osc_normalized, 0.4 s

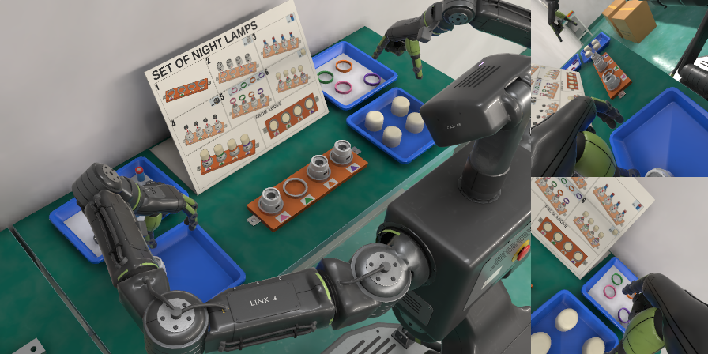R 432 -308 171, -1 0 -100, 98 18 -1, 72, tips 15 -12 123, 15 106 124, 6 43 74, -10 40 66, -21 39 60. L 423 354 108, -1 -2 -100, 10 99 -2, 67, tips 15 -6 125, 24 -88 126, 7 -88 125, -10 -41 66, -21 -39 60. Base. Camera -256 712 1106, 50 -44 -75, -66 -75 0

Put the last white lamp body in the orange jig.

[0.001, 0.002, 0.000, 0.000, 0.000, 0.000, -0.49, 0.000, 0.000, 0.000, 0.000, 0.000, 0.000, 0.000, 0.000, 0.000, 0.000, 0.000, 0.000, 0.000, 0.000, 0.000, 0.008, 0.281, -0.108, 0.007, -0.014, -0.159, -0.40, 0.000, 0.000, 0.000, 0.000, 0.000, 0.000, 0.000, 0.000, 0.000, 0.000, 0.000, 0.000, 0.000, 0.000, 0.000, 0.000, 0.000, 0.000]
